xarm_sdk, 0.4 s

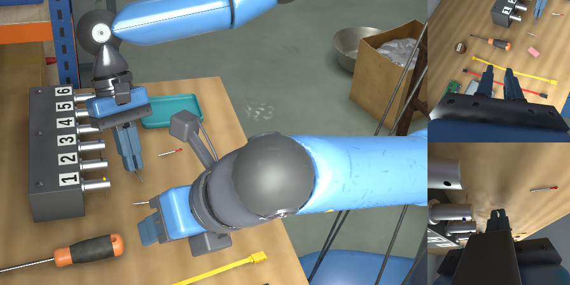R 573 -142 31, -8 46 -88, -99 -16 0, 4. L 615 151 173, 31 -56 -77, -95 -18 -26, 24. Camera 759 638 710, -31 -72 -62, -93 37 4
right.set_servo_cartesian([573.4, -142.2, 31.1, 180.0, 27.9, -80.6])
right.set_gripper_position(40)
left.set_servo_cartesian([614.6, 151.3, 173.4, -161.3, -36.0, -90.6])
left.set_gripper_position(220)

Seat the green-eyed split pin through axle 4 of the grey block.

right.set_servo_cartesian([573.7, -141.7, 41.7, 180.0, 27.9, -80.5])
right.set_gripper_position(0)
left.set_servo_cartesian([614.1, 151.3, 173.6, -161.2, -36.0, -90.7])
